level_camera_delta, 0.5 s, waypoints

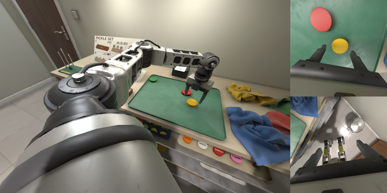R 366 123 -69, 0 100 0, 46 0 -89, 110. L 270 384 424, 0 100 0, 70 0 -71, 78. Base. Head 63 42. Camera 439, 0 67 75, 100 0 0

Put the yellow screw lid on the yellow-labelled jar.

R500500501 L506503499500500499500 B500500500 E499500
